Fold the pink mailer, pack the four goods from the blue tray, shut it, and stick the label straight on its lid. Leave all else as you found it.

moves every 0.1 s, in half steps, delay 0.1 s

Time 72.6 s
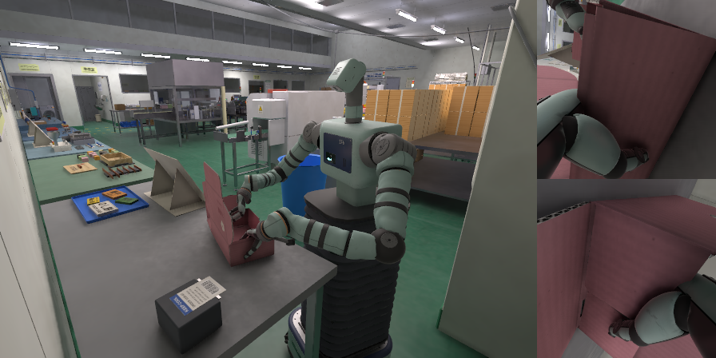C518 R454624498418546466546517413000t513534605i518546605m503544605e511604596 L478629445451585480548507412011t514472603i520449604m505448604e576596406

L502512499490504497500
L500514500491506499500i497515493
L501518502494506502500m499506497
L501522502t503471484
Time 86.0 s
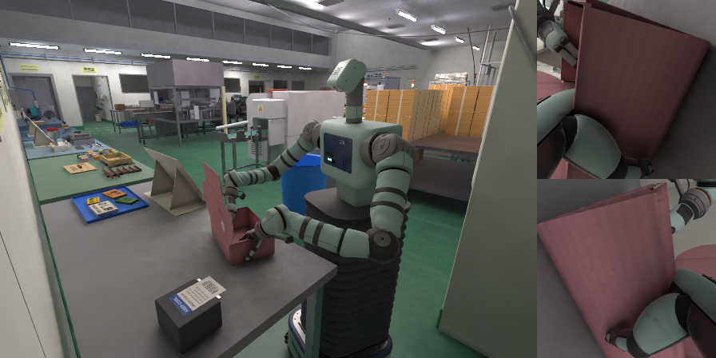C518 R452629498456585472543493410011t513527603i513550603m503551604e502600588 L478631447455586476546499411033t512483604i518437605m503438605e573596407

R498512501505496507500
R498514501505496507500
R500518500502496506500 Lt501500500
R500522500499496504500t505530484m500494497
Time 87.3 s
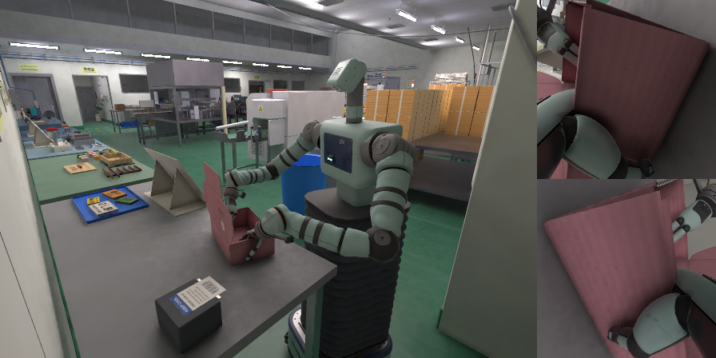C518 R452630498454586479544501410005t512529603i517546602m504547602e500598586 L478631447455586476546499411034t513484604i518437605m503438605e573595407

Ri500495498
R499526498t503517493i500496498m500499500
hold
Rt504517494
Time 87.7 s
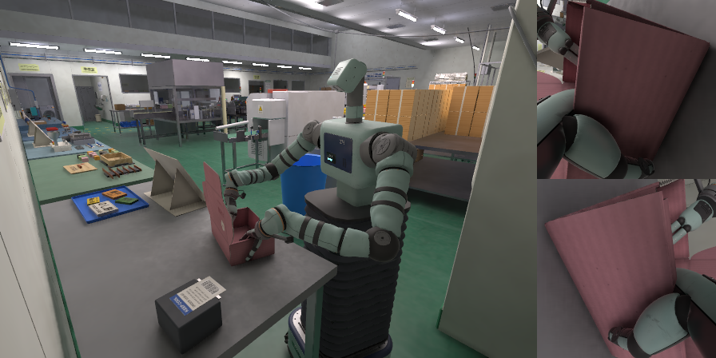C518 R452630498454586479544502410005t511529603i517546602m504547603e500598586 L478631447455586476546499411034t513484605i518437605m503438605e573595407

Rt504517494i500496499
Lt500500499
hold
Rt504517494
Rt503513496i500497499m500500499
Rt501504499i500499500m500500499
R497526499t500499500i500501500m500501500
Rt500499500i500502500m500502501
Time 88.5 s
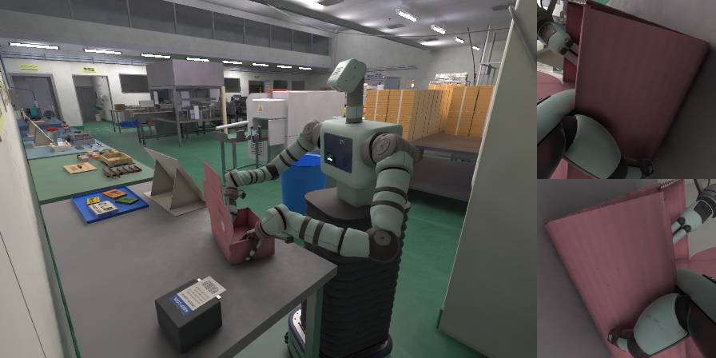C518 R452630498454586479544501410007t511526603i518546603m504547602e500599586 L478631447455586476546499411034t513484604i518437605m503438605e573595407

R498526501t500499500i500503500m500503501
Rt501499499i500503500m500503500
Rt501496500i500507501m500507501
R496524501t502491501i500511502m500511502
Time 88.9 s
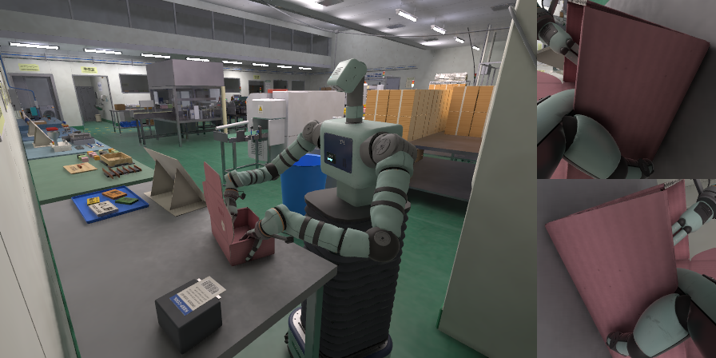C518 R453631498455586478544501410015t511523603i518550603m504551603e500599586 L479631447455586476546499411034t513484604i518437605m503438605e573596407

Rt502491501i500511502m500510502
Rt501495501i500508501m500507501
hold
Ri500502500m500502500
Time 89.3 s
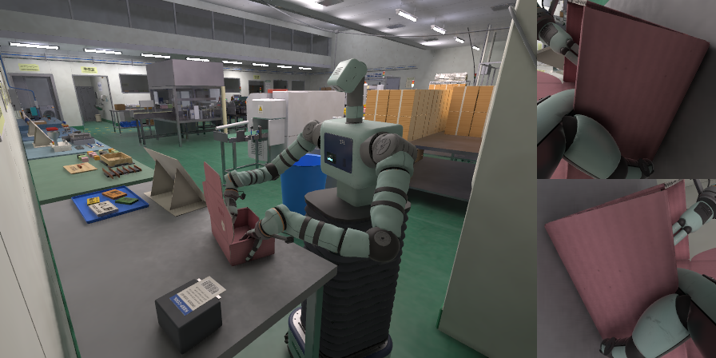C518 R453631497455586478545501410034t512516604i518562605m504562605e500599586 L479631447455586476546499411034t513484604i518437605m503438605e573596407

hold
R495524504i500501500
R495526504 Lt500500501
R495528504
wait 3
R496510501489498504500 L500498494505502509500
R500492500485498501500 L501480491510504509500
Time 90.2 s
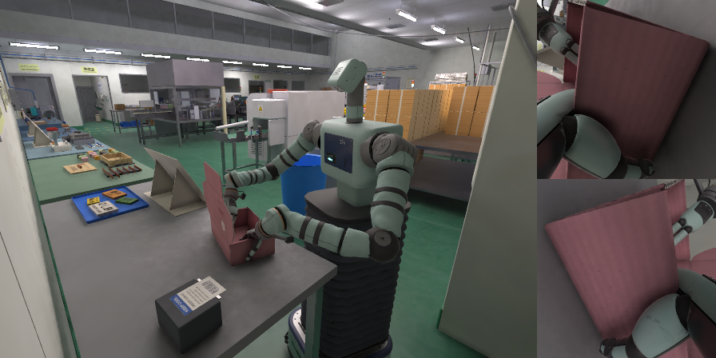C518 R453631497456587477545499410034t512516604i518562605m504562605e500599586 L479630447454586477546501411034t513484605i518437605m503438605e574595407

R509472507496500499500 L516460497506504498500t500500499
R522448515506498494500 L530440506502502482500e491464475
R528420518514498480500 L532420512507502472500
R523400517520500467500 L529406509515502465500
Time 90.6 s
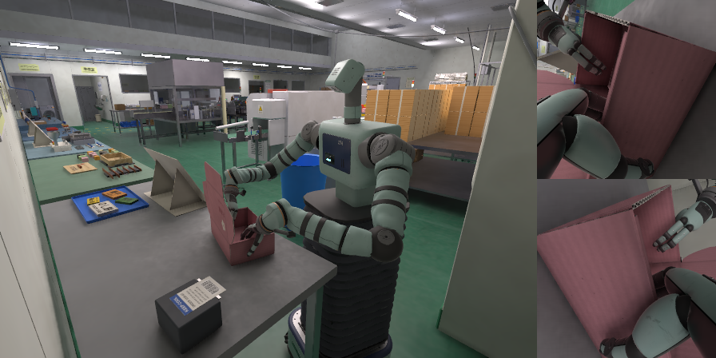C518 R456620500463591481545499411034t512516604i518562605m504562605e495592590 L483619447464591482545500411034t513484604i518437605m503438605e572588401

R514398527522500460500 L528404494518500462500
R506406534520498461500 L529414486519500464500
R504440522512498474500 L521446488513500476500
R503476509
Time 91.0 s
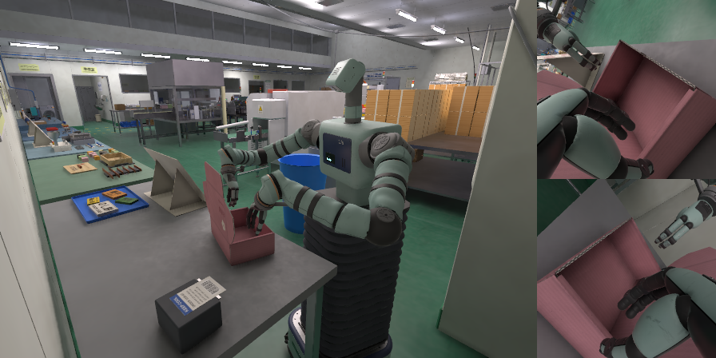C518 R459603505485599493545500411034t512516604i518562605m504562605e485576590 L489603446485599492545500411034t513484604i518437605m503438605e567573395

L504494501
hold
hold
hold
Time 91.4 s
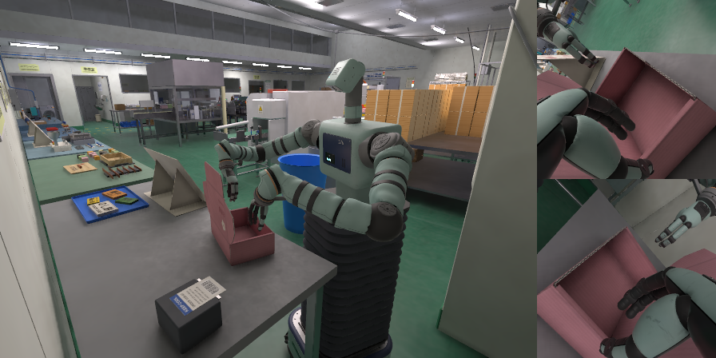C518 R459602506487599494545500411034t512516604i518562605m504562605e485575590 L489602446487599493545500411034t513484604i518437605m503438605e567572395

L502500499
L504500499
hold
hold
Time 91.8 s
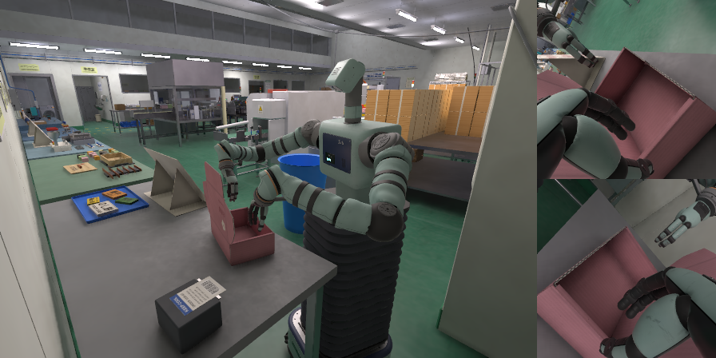C518 R459602506487599494545500411034t512516604i518562605m504562605e485575590 L489602446487599493545500411034t513484604i518437605m503438605e567572395

hold
R510466522499528498500t501494500i500506500m500506500e508494529 L537486472499498503500
R518434545497554497500t501488500i500512500m500512500 L569474444498494505500
R516432562497560497500t500484500i500516500m500516500 L576472428498484505500
R506444576497560497500t500482500i500518500m500518500 L569476420498474501500e596468470
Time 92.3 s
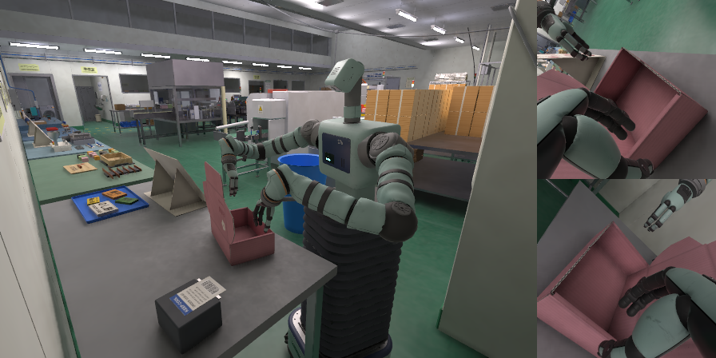C518 R461591514487599496514498401055t513506605i518573605m504573605e488570603 L500598435484598491551500414034t513484604i518437605m503438605e582568388

R491454584497560497500t500482498i500517498m500518499 L561478415499470498500e593466480
R481460590496562495500t500482495i500517495m500518496 L558478413499470498500
R480462592496562495500t499486494i500513494m500515495 L558478413499468498500
R482462593499560496500i500509495m500509496 L561478415500468500500
